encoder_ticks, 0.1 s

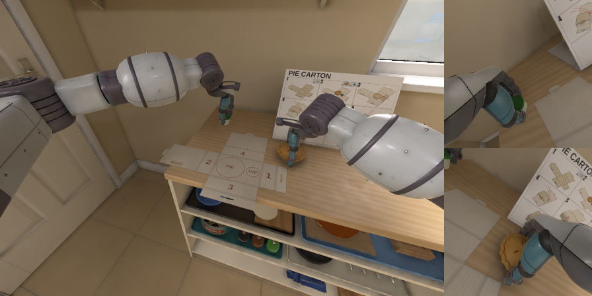R joints 109 29 -74 99 45 -80 59, 835 6 22, -1 0 -100, 99 13 -1, 97, tips 21 -3 154, 30 116 155, 6 113 155. L joints 123 55 -85 96 60 -68 51, 877 310 85, 0 0 -100, -100 -9 0, 36, tips 21 -28 153, 30 -85 155, 6 -85 154. Torso joints 290. Base. Head 25 38. Camera 253 36 451, 71 33 -62, 42 -91 0
3283,2380,1210,3170,2562,1136,2718,97,21,-3,154,30,116,155,6,113,155,3443,2671,1086,3137,2736,1274,2626,36,21,-28,153,30,-85,155,6,-85,154,290,0,0,2048,2332,2486

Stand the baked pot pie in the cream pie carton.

3286,2380,1213,3171,2566,1132,2717,82,22,4,155,30,109,156,6,112,155,3443,2671,1086,3138,2736,1274,2626,22,22,-37,151,30,-79,154,6,-82,153,290,0,0,2048,2331,2486
